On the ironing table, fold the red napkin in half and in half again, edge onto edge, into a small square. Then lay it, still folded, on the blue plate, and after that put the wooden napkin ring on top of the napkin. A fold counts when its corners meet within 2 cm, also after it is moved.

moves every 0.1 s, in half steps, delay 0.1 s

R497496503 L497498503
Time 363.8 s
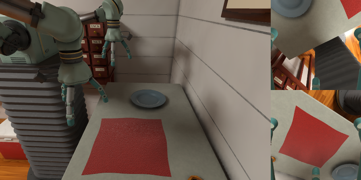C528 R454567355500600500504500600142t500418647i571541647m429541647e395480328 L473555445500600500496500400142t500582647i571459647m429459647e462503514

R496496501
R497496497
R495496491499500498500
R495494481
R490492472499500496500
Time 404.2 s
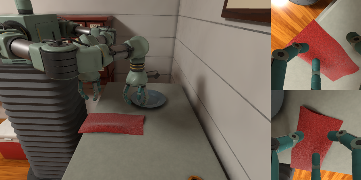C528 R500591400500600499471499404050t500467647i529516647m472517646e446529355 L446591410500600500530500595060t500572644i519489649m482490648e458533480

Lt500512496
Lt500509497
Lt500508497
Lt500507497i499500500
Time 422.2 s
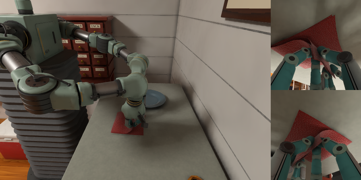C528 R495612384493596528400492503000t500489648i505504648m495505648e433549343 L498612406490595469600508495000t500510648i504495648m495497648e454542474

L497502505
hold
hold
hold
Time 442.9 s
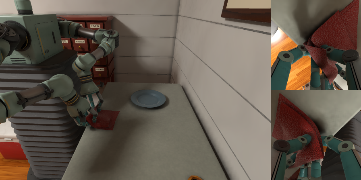C528 R445615393525592530403524508011t500482648i510506646m490506646e392549319 L446615415523593470597476500013t500517647i511493647m490492647e461539493

hold
hold
Rt500505499i497498500m503498500 Lt500494499i495503499m505504499
Rt500506499i496498500m504497500 Li494503499
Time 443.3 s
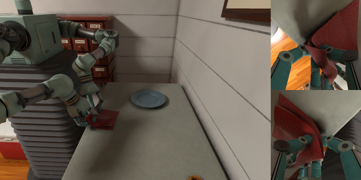C528 R445615393525592529403524508011t500484647i510506646m490506647e392549319 L446615415523593470597476500012t500517647i511494647m490493647e461539493

Lt500494499i494503499m505504499
Ri495497500m506496499 Lt500494499i494504499m506505499
Rt500501499i495496499m506495498 Lt500499499i494504499m506505499
Ri494496499m507494498 Li494505499m506505499
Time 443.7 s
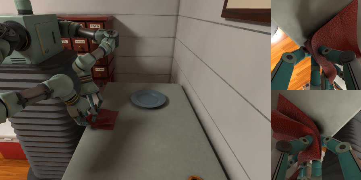C528 R445615393525592530403524508006t500486647i508505648m492506648e392549319 L446615415523593470597476500004t500513648i507495648m493495648e461539493

Ri493495498m507494498 Lt500497499m505504498
Rt500503499i497498498m503497498 Lt500486494i485509489m515509489
Rt500514494i484491489m516490489 Lt500475487i473515477m527515477
Rt500524487i473485477m527483476 Lt500469480i465520466m534520466
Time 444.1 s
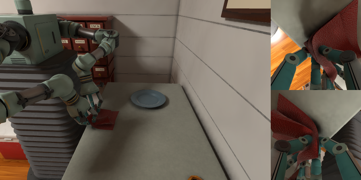C528 R445615393525592530403524508003t500484647i505503648m494504648e392549319 L446615415523593470597476500001t500514648i506496648m495496648e461539493

Rt500530481i466480467m534479466
Rm534479467 Li466521467
hold
Rm533480468
Rt500528482
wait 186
R501486502 L502484501
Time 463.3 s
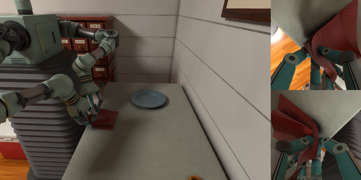C528 R445615393525592530403524508001t500486647i505503647m495504647e392549319 L446615415523593470597476500001t500512647i505496648m495496648e461539493

R507470502499500502500 L507470502501500502500
R515448502 L515446502
R521430503499500504500i467481468 L519430503499500504500
R528414503501498504500 L528414503
